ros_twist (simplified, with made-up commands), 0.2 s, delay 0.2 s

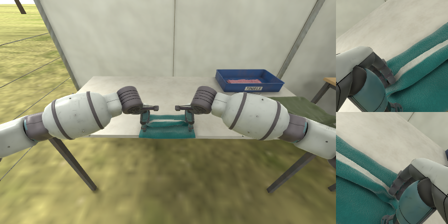R 768 -116 40, -5 -1 -100, 100 0 -5, 47, tips 21 25 153, 30 93 154, 6 91 154. L 765 124 40, -5 0 -100, -100 0 5, 46, tips 21 -25 153, 30 -91 154, 6 -91 154. Base. Head 0 39. Camera 236 0 555, 78 0 -63, 0 -100 0

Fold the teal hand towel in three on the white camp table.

right_twist: {linear: {x: -0.029, y: 0.004, z: -0.002}, angular: {x: 0.02, y: 0.00, z: 0.00}}
right_gripper: {position: 0.047}
right_thumb: {thumb_x: 0.000, thumb_y: 0.000, thumb_z: 0.000}
right_index: {index_x: 0.003, index_y: -0.005, index_z: 0.000}
right_middle: {middle_x: 0.000, middle_y: 0.000, middle_z: 0.000}
left_twist: {linear: {x: -0.028, y: -0.001, z: -0.004}, angular: {x: 0.00, y: 0.00, z: 0.00}}
left_gripper: {position: 0.046}
left_thumb: {thumb_x: 0.000, thumb_y: 0.000, thumb_z: 0.000}
left_index: {index_x: 0.000, index_y: 0.000, index_z: 0.000}
left_middle: {middle_x: 0.000, middle_y: 0.000, middle_z: 0.000}
cmd_vel: {linear: {x: 0.000, y: 0.000}, angular: {z: 0.00}}
head: {pan: 0.00, tilt: 0.00}
